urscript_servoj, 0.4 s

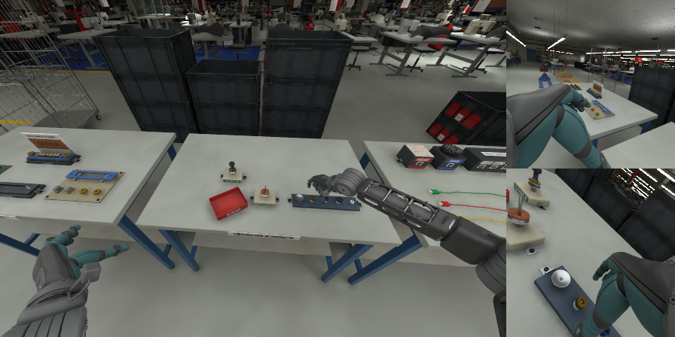R joints 47 70 -59 94 57 -49 33, 587 -438 60, -1 0 -100, 100 -5 -1, 55, tips 18 1 122, 14 97 123, 6 44 74, -10 41 66. L joints 14 21 -12 143 -15 -95 78, 509 258 291, 71 -19 -68, -51 -81 -30, 96, tips 15 12 123, 21 -106 124, 4 -106 125, -13 -107 122. Torso joints 372. Base. Head -19 45. Camera 237 -26 689, 67 -23 -71, -32 -95 0
servoj([0.8211, 1.2251, -1.0219, 1.6430, 0.9933, -0.8533, 0.5692]) # right
rq_move(109) # right
set_thumb([0.018, 0.001, 0.122]) # right
set_index([0.014, 0.097, 0.123]) # right
set_middle([0.006, 0.044, 0.074]) # right
set_ring([-0.010, 0.041, 0.066]) # right
servoj([0.2371, 0.3742, -0.2092, 2.5015, -0.2675, -1.6509, 1.3556]) # left
rq_move(0) # left
set_thumb([0.015, 0.012, 0.123]) # left
set_index([0.021, -0.106, 0.124]) # left
set_middle([0.004, -0.106, 0.125]) # left
set_ring([-0.013, -0.107, 0.122]) # left
set_torso([0.372])
set_base([0.000, 0.000, 0.0000])
set_head([-0.3300, 0.7852])

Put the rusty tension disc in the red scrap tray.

rq_move(66) # right
set_thumb([0.015, -0.012, 0.123]) # right
set_index([0.016, 0.106, 0.124]) # right
set_middle([0.006, 0.044, 0.075]) # right
set_ring([-0.010, 0.040, 0.065]) # right
set_head([-0.3284, 0.7863])
